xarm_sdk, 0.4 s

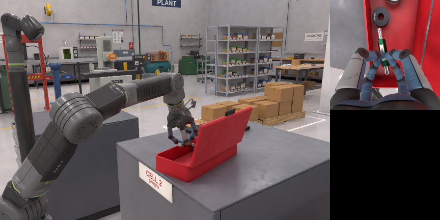R 433 414 90, 17 30 -94, 27 -93 -25, 8, tips 0 -10 141, 8 0 141, 6 14 143, -18 -4 145. Camera 566 -575 448, -20 95 -23, 98 21 -2
arm.set_servo_cartesian([432.5, 414.5, 89.6, -165.4, -13.9, 12.4])
arm.set_gripper_position(46)
arm.move_thumb(0.0, -10.4, 141.0)
arm.move_index(7.9, 0.4, 140.5)
arm.move_middle(5.7, 13.8, 142.6)
arm.move_ring(-17.5, -4.1, 144.6)

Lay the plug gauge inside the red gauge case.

arm.set_servo_cartesian([454.7, 397.1, 39.6, -165.4, -13.9, 12.2])
arm.set_gripper_position(1)
arm.move_thumb(0.0, -8.9, 140.2)
arm.move_index(1.3, -0.1, 136.3)
arm.move_middle(0.2, 3.0, 136.4)
arm.move_ring(-2.7, -0.5, 136.7)
